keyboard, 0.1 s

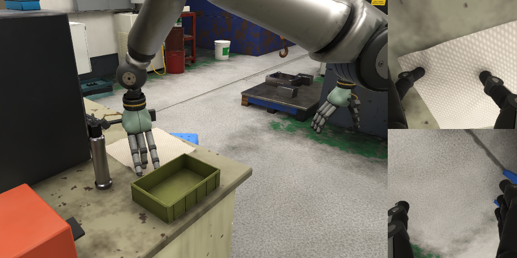R 506 438 936, 0 100 0, -100 0 -7, 126, tips 0 -75 145, 23 74 147, 0 74 147, -23 74 147. L -155 428 717, 0 100 -1, -39 1 92, 80, tips 0 50 145, 23 -96 134, 0 -48 146, -23 -102 129. Camera 1145, 0 43 90, 100 0 0

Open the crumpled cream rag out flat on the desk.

L> a2 r6 x4
